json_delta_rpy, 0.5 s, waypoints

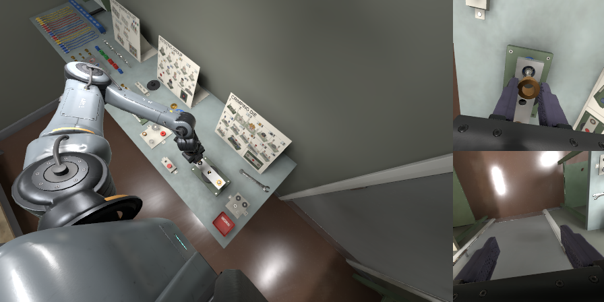R 355 -504 611, 0 0 -100, 0 100 0, 94. L 269 325 174, 0 0 -100, 100 -1 0, 32. Base. Head 45 69. Camera 200 39 931, 26 26 -93, 71 -71 0

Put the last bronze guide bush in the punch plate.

{"left": {"position": {"x": 0.2, "y": 0.1, "z": -35.3}, "rotation": {"roll": 0.1, "pitch": 0.1, "yaw": 0.0}, "grip": 0.01}, "base": {"forward": -0.1, "left": -0.1, "turn_left": 0.0}, "head": {"pan": -0.1, "tilt": 0.0}}
